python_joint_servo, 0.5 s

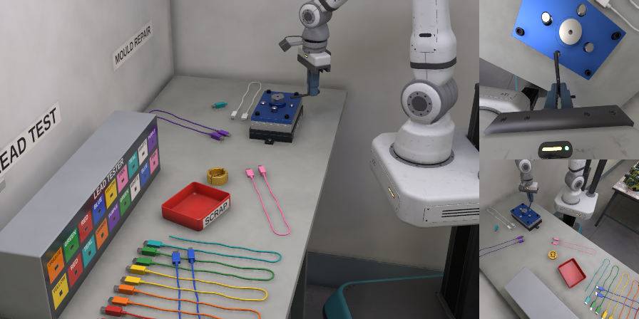R joints 44 3 134 0 43 -59, 305 -234 105, -1 0 -100, 26 -97 0, 6. Torso joints 427. Camera 700 1520 881, -9 -87 -49, -99 11 -1
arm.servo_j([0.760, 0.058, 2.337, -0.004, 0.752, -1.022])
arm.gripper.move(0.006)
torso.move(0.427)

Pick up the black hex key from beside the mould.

arm.servo_j([0.744, 0.147, 2.246, 0.002, 0.757, -0.152])
arm.gripper.move(0.000)
